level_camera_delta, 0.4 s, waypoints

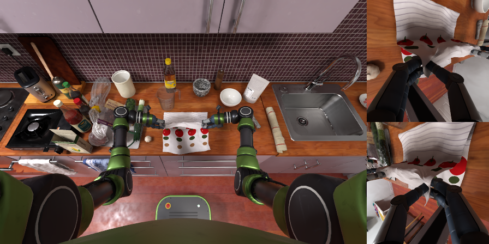R 122 814 443, -59 80 12, 81 58 9, 0, tips 0 -5 145, 12 2 147, -12 2 147. L -121 814 442, 59 80 12, 81 -58 -9, 0, tips 0 4 145, 12 -5 147, -12 -3 146. Base. Head 0 60. Camera 1828, 0 87 50, 100 0 0

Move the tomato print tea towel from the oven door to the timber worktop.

R501561444487500500501t500526484i500480489m500478487 L500562444486500500500t500474483i500522487m500519489 B500500500 E500500
